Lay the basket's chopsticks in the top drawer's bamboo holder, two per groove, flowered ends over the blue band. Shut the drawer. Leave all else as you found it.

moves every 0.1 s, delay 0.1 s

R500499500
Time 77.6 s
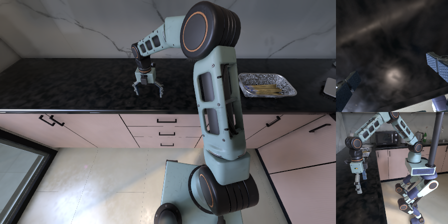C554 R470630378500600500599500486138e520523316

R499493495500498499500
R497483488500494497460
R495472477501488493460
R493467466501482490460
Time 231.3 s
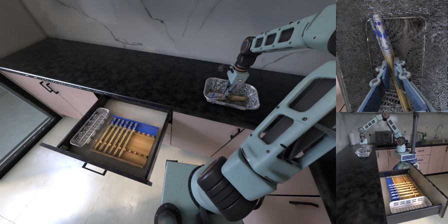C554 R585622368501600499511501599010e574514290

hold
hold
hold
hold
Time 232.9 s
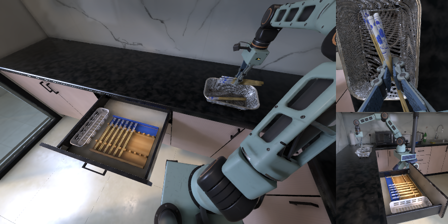C554 R600599378500600498511502599006e577519295

R523495516
R512498508
hold
R500500500
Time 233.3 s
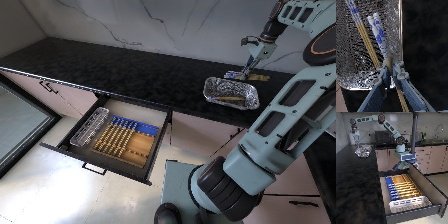C554 R607598383500600499511501599006e580523300

hold
hold
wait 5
R486500497500505500500e497493494
R469500493500511500500e489485489
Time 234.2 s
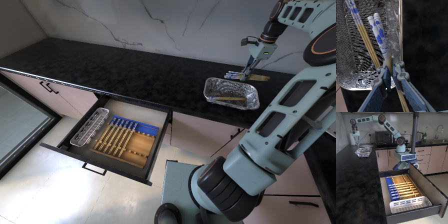C554 R604598382500600499514501599006e579522299

R453500488500517499500
R443501485500521500500
R437501484500524500500
R435501483499524500500
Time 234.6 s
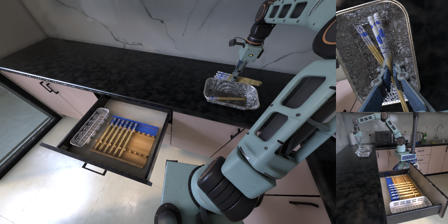C554 R581599376501600500542500591006e567512292

R436503481499524501500
R438505479499524501500
R439506478499523501500
R438507476499523500500
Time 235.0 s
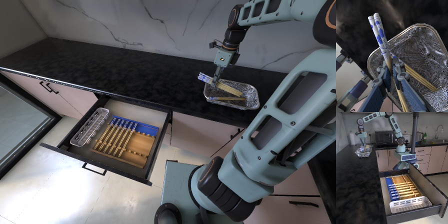C554 R554601368501600499571500570006e554504285

R439509474499523500500
R441511472500523500500
R443513471500522501500
R443514468499522501500
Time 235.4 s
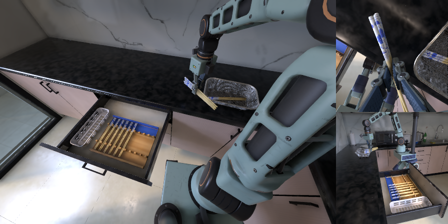C554 R531605358501600499589499546006e543500278

R444515467499521501500
R445516466499521500500
R446517466499521500500
R447518467500521500500
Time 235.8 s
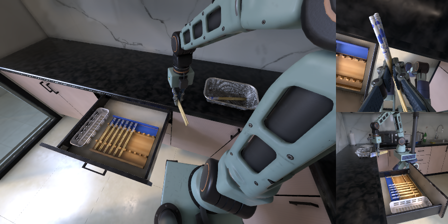C554 R507612344501600498599499516006e536499275

R446521467500520501500
R447524469499519501500e492505517
R448528473499517501500e490508528
R449533476500515501500
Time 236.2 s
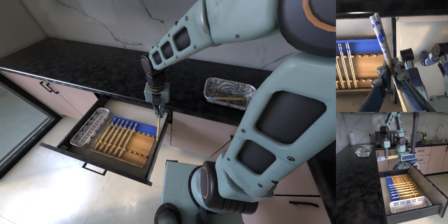C554 R483622330501600498599499487006e531501282

R452541482500512501500
R457547488500509501500
R461553495
R467554500
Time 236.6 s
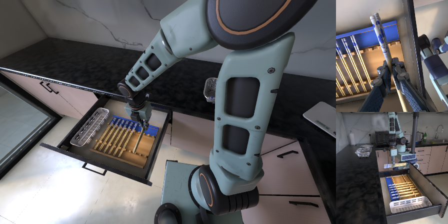C554 R463640323500600498596499472006e518511299

R475549502
R483540502
R491534502
R497529502
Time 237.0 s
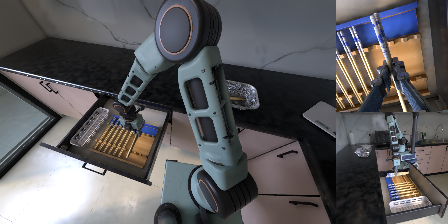C554 R453660323499600498596500472006e504523309

R500522501e491513509
R501515500500500500512
R501508501
hold
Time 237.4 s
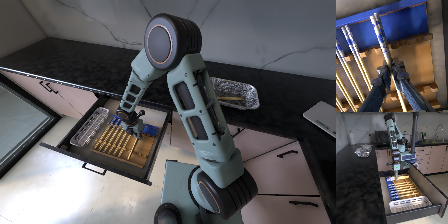C554 R453669323499600498596500472013e501527312

hold
hold
hold
hold
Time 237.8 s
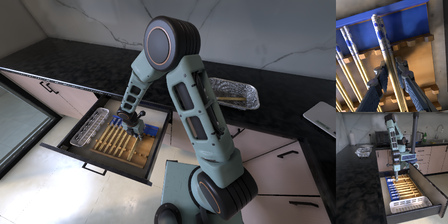C554 R453669323499600498596500472018e501527312

hold
hold
hold
hold
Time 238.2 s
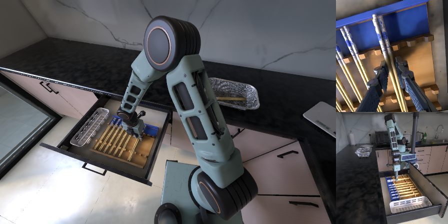C554 R453669323499600498596500472018e501527312

hold
hold
hold
R500498500501500499504
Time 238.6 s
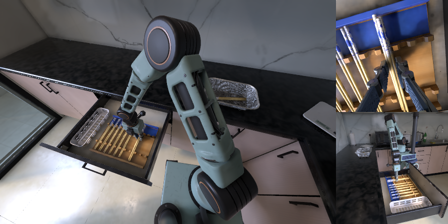C554 R453669323499600498596500472018e501527312

R499496500502501499500
R499497499502501500500
R500499499
R500500500
